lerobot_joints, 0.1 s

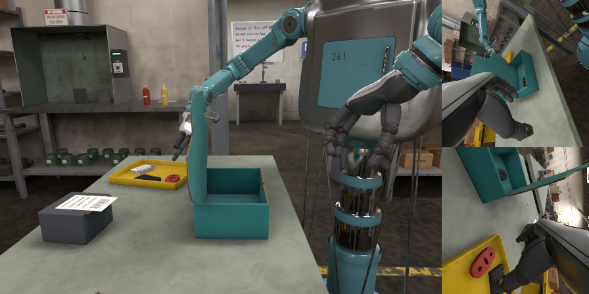R joints -5 66 -18 102 54 -26 -34, 429 -429 107, 35 -32 -88, 68 74 0, 60, tips 15 -4 124, 15 98 126, 6 44 74. L joints 42 39 -33 96 83 -79 -80, 484 186 233, 36 -9 -93, 26 97 0, 60, tips 15 -10 125, 21 -84 125, 4 -85 125. Torso joints 423. Base. Camera 961 398 370, -64 -73 -25, -75 66 -2
{"right_j1.pos": -5.3, "right_j2.pos": 66.0, "right_j3.pos": -17.7, "right_j4.pos": 101.6, "right_j5.pos": 54.1, "right_j6.pos": -26.2, "right_j7.pos": -34.3, "right_grip.pos": 63, "right_thumb_x.pos": 15.1, "right_thumb_y.pos": -4.4, "right_thumb_z.pos": 124.4, "right_index_x.pos": 14.7, "right_index_y.pos": 98.2, "right_index_z.pos": 125.7, "right_middle_x.pos": 6.5, "right_middle_y.pos": 43.6, "right_middle_z.pos": 74.1, "left_j1.pos": 41.9, "left_j2.pos": 39.4, "left_j3.pos": -33.3, "left_j4.pos": 95.9, "left_j5.pos": 83.3, "left_j6.pos": -78.6, "left_j7.pos": -79.6, "left_grip.pos": 62, "left_thumb_x.pos": 15.1, "left_thumb_y.pos": -9.6, "left_thumb_z.pos": 124.5, "left_index_x.pos": 21.1, "left_index_y.pos": -84.0, "left_index_z.pos": 125.3, "left_middle_x.pos": 4.1, "left_middle_y.pos": -84.6, "left_middle_z.pos": 125.3, "t1.pos": 422.8, "forward.pos": 0.0, "left.pos": 0.0, "turn_left.pos": 0.0}

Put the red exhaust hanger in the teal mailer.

{"right_j1.pos": -3.6, "right_j2.pos": 64.9, "right_j3.pos": -19.6, "right_j4.pos": 99.1, "right_j5.pos": 55.4, "right_j6.pos": -25.1, "right_j7.pos": -36.6, "right_grip.pos": 63, "right_thumb_x.pos": 14.9, "right_thumb_y.pos": -5.0, "right_thumb_z.pos": 124.4, "right_index_x.pos": 14.7, "right_index_y.pos": 98.1, "right_index_z.pos": 125.7, "right_middle_x.pos": 6.5, "right_middle_y.pos": 43.6, "right_middle_z.pos": 74.2, "left_j1.pos": 42.0, "left_j2.pos": 39.4, "left_j3.pos": -33.3, "left_j4.pos": 95.8, "left_j5.pos": 83.3, "left_j6.pos": -78.7, "left_j7.pos": -79.6, "left_grip.pos": 62, "left_thumb_x.pos": 15.3, "left_thumb_y.pos": -9.3, "left_thumb_z.pos": 124.7, "left_index_x.pos": 21.1, "left_index_y.pos": -84.4, "left_index_z.pos": 125.7, "left_middle_x.pos": 4.1, "left_middle_y.pos": -84.6, "left_middle_z.pos": 125.4, "t1.pos": 422.8, "forward.pos": 0.1, "left.pos": 0.1, "turn_left.pos": 0.0}
